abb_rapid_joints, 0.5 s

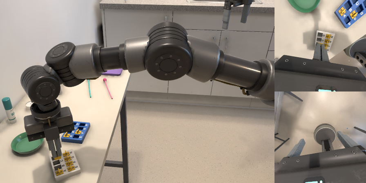R joints 152 -7 -125 85 -49 65 -173, 456 16 258, 0 0 -100, 0 -100 0, 110. L joints -51 131 -16 43 -40 67 78, 438 790 62, -1 0 -100, -26 -97 0, 2. Torso joints 528. Camera -106 934 572, 67 -52 -53, -62 -79 -1
T_ROB_R: MoveAbsJ [152.4,-7.5,-124.8,84.6,-48.9,65.3,-172.8], vmax, fine, tool0;
T_ROB_R: g_MoveTo 110.0;
T_ROB_L: MoveAbsJ [-51.2,131.1,-15.8,43.2,-40.0,67.4,78.1], vmax, fine, tool0;
T_ROB_L: g_MoveTo 1.9;
Set_torso [527.7];

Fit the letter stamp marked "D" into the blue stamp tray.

T_ROB_L: MoveAbsJ [-54.3,137.7,-11.4,45.5,-35.1,67.2,74.0], vmax, fine, tool0;
T_ROB_L: g_MoveTo 0.0;
